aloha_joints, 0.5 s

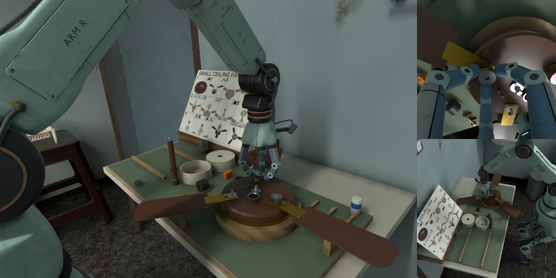R joints 11 31 99 3 41 148, 483 -98 857, 0 0 -100, -95 -33 0, 25, tips 0 -20 147, 19 11 146, -18 9 147. Torso joints 239. Base. Camera -77 -395 1198, 72 60 -35, 62 -78 -8
[0.192, 0.539, 1.723, 0.048, 0.719, 2.584, 0.18, 0.000, -0.020, 0.147, 0.019, 0.011, 0.146, -0.018, 0.009, 0.147, 0.239, 0.000, 0.000, 0.000]

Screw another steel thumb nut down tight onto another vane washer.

[0.194, 0.540, 1.720, 0.051, 0.727, 1.496, 0.20, 0.000, -0.023, 0.146, 0.019, 0.011, 0.146, -0.019, 0.010, 0.146, 0.239, 0.000, 0.000, 0.000]
